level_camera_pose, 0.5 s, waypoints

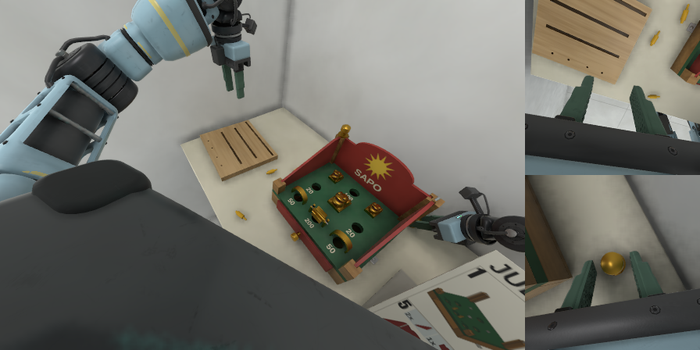R 492 520 227, -16 85 51, 95 0 30, 43. L -81 249 516, 0 100 0, 63 0 -78, 47. Base. Camera 553, 0 78 62, 100 0 0
R623630307484585551595500530043 L480562379500600500563500422047 B500500500

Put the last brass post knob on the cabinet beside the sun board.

R622632308484585551595500530043 L480562379500600499564499423047
